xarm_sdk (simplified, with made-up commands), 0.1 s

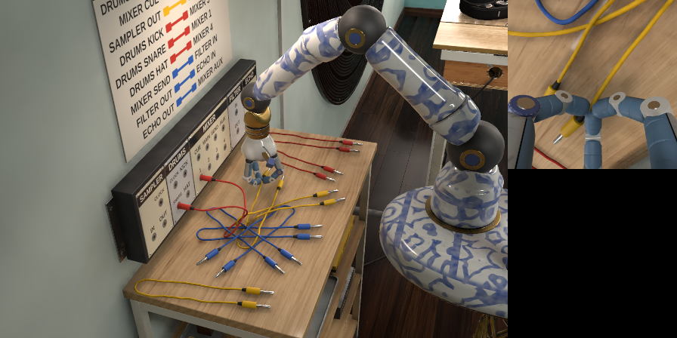R 565 -42 34, 0 0 -100, 98 18 0, 1, tips 0 -12 133, 7 4 133, -4 3 134. Base. Camera 90 1079 896, 33 -76 -56, -93 -37 -5
arm.set_servo_cartesian([564.8, -42.2, 33.9, -179.9, 0.1, 100.5])
arm.set_gripper_position(6)
arm.move_thumb(0.0, -11.9, 133.4)
arm.move_index(6.8, 4.5, 132.5)
arm.move_middle(-4.3, 3.5, 133.7)
base.move(0.0, 0.0, 0.0)

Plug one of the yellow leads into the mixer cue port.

arm.set_servo_cartesian([559.5, -37.7, 44.6, -179.9, 0.1, 103.5])
arm.set_gripper_position(0)
arm.move_thumb(0.0, -7.8, 131.0)
arm.move_index(2.6, 1.5, 129.6)
arm.move_middle(0.8, -0.5, 129.8)
base.move(-0.1, 0.0, 0.0)
